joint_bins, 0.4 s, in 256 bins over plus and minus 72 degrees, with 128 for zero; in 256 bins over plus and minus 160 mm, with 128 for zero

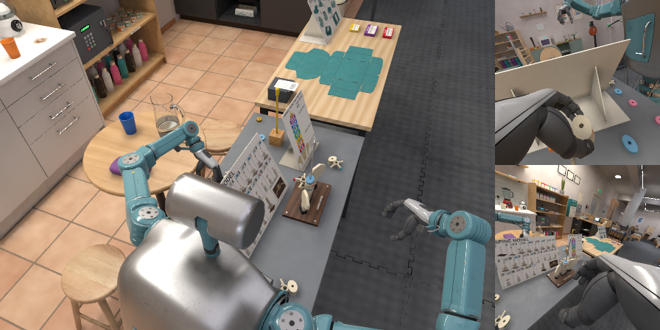R joints 114 73 -75 90 128 -79 -3, 489 -312 1117, -21 43 -88, 82 57 9, 58, tips 15 10 124, 24 83 125, 6 84 125. L joints 82 62 -73 67 126 -93 -59, 464 376 873, -44 -15 -88, -32 95 0, 43, tips 15 -17 124, 25 -75 125, 6 -75 125. Torso joints 219. Base. Camera -221 -384 1988, 55 44 -71, 60 -80 -4

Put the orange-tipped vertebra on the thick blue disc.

128 128 128 128 128 128 128 156 128 128 128 128 128 128 128 128 128 147 128 134 133 127 136 171 76 128 128 128 128 128 128 128 128 128 127 128 128 128
